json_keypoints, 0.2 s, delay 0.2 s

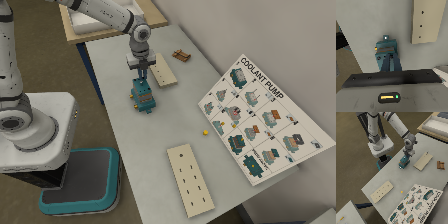R 491 216 125, 1 0 -100, 96 29 1, 9. Base. Camera 526 -362 693, 9 56 -83, 100 -8 5
{"arm": {"points": [489.7, 216.5, 244.9, 476.7, 212.0, 124.8, 504.4, 220.5, 125.0]}, "base": [0.0, 0.0, 0.000]}

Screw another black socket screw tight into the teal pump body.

{"arm": {"points": [489.7, 216.8, 244.6, 469.8, 219.0, 124.5, 511.5, 215.0, 124.8]}}
